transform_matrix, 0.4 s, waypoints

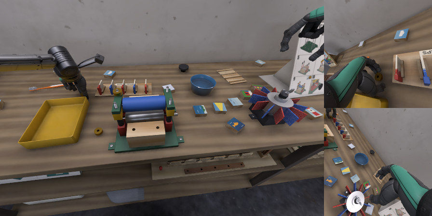R 498 -454 243, 0 0 -100, 91 42 0, 57, tips 15 11 125, 24 82 126, 6 83 126, -10 40 66, -21 40 59. L 652 264 15, 0 1 -100, -86 -50 0, 37, tips 16 -21 124, 24 -73 126, 6 -73 126, -10 -40 66, -21 -40 59. Base. Head -7 36. Camera 162 -11 394, 69 -10 -71, -12 -99 2
right matrix: -0.421 0.907 0.002 0.498 0.907 0.421 0.003 -0.454 0.001 0.003 -1.000 0.243; gripper: 0.057; thumb: 0.015 0.011 0.125; index: 0.024 0.082 0.126; middle: 0.006 0.083 0.126; ring: -0.010 0.040 0.066; little: -0.021 0.040 0.059
left matrix: 0.505 -0.863 -0.005 0.652 -0.863 -0.505 0.015 0.264 -0.015 -0.003 -1.000 0.015; gripper: 0.037; thumb: 0.016 -0.021 0.124; index: 0.024 -0.073 0.126; middle: 0.006 -0.073 0.126; ring: -0.010 -0.040 0.066; little: -0.021 -0.040 0.059
base: 0.000 0.000 0.000
head: -0.121 0.621

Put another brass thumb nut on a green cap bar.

right thumb: 0.015 0.010 0.125
left matrix: 0.504 -0.863 -0.006 0.652 -0.863 -0.504 0.015 0.264 -0.016 -0.003 -1.000 0.015; gripper: 0.023; thumb: 0.015 -0.028 0.125; index: 0.024 -0.063 0.126; middle: 0.006 -0.063 0.126; ring: -0.010 -0.040 0.065
head: -0.123 0.621
